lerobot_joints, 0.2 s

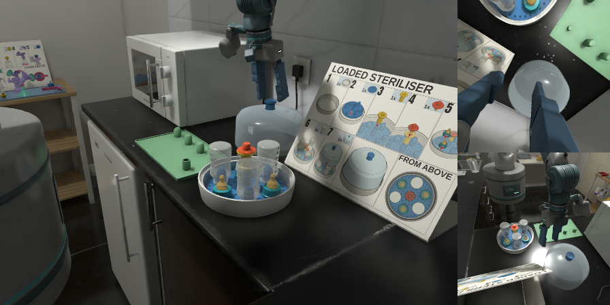R joints -1 58 68 0 44 -3, 764 8 182, 16 0 -99, -7 100 -1, 54. Torso joints 414. Camera -10 -641 458, 64 65 -41, 71 -70 -1
{"j1.pos": -0.7, "j2.pos": 58.2, "j3.pos": 68.2, "j4.pos": -0.1, "j5.pos": 44.4, "j6.pos": -3.4, "grip.pos": 60, "t1.pos": 413.9}

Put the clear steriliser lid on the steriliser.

{"j1.pos": -3.2, "j2.pos": 62.1, "j3.pos": 59.5, "j4.pos": -0.4, "j5.pos": 45.4, "j6.pos": -1.2, "grip.pos": 60, "t1.pos": 413.9}
